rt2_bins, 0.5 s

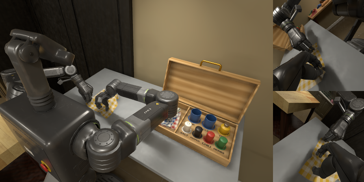R 343 122 37, 0 0 -100, -1 100 0, 39, tips 15 20 124, 23 74 126, 7 73 125, -10 40 66, -21 39 60. L 342 266 34, 0 0 -100, 2 100 0, 0, tips 16 -40 125, 23 -59 124, 7 -53 127, -10 -43 56, -22 -42 51. Base. Camera -138 -441 724, 66 43 -62, 53 -85 -1

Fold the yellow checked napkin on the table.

0 121 119 128 128 128 98 152 128 128 128 128 128 128 128 128 128 128 128 128 128 128 128 128 128 128 128 128 128 255 128 128 128 128 128 128 128 128 128 128 128 128 128 128 128 128 128 128
